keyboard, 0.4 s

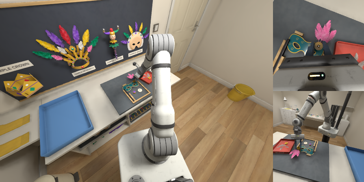R -27 631 695, -49 83 26, 44 -2 90, 29. Camera 708, 0 77 64, 100 0 0

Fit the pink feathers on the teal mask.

> f12 w1 x5
